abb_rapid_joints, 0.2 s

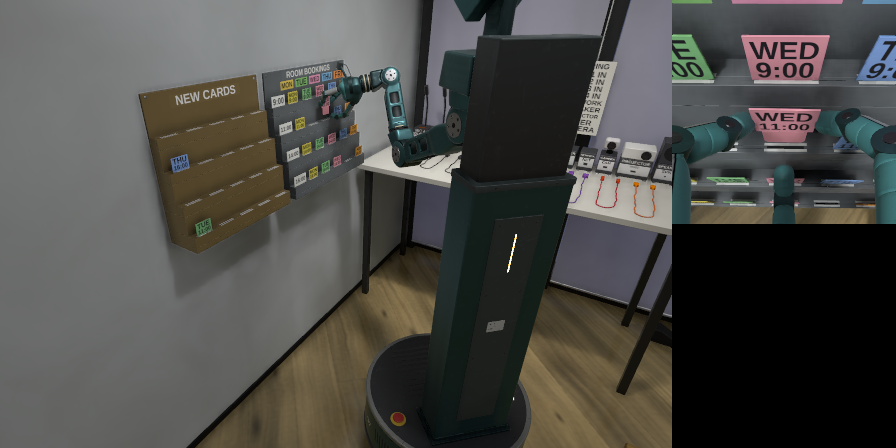R joints -10 55 97 68 -90 108, 629 268 1061, 57 59 -57, 42 -81 -41, 54, tips 0 -36 152, 32 19 152, -29 17 152. Torso joints 480. Base. Camera -862 534 1367, 87 -17 -46, -19 -98 -1
MoveAbsJ [-9.5,55.3,97.2,68.3,-90.2,108.2], vmax, fine, tool0;
g_MoveTo 54.2;
Set_thumb [0.0,-35.9,152.3];
Set_index [32.2,18.6,152.3];
Set_middle [-28.7,16.6,152.0];
Set_torso [479.7];
Set_base [0.0,0.0,0.0];

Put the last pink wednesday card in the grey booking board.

MoveAbsJ [-9.5,55.0,97.1,68.1,-89.9,107.7], vmax, fine, tool0;
g_MoveTo 39.4;
Set_thumb [0.0,-33.4,151.6];
Set_index [28.7,16.9,151.5];
Set_middle [-29.5,17.2,151.2];
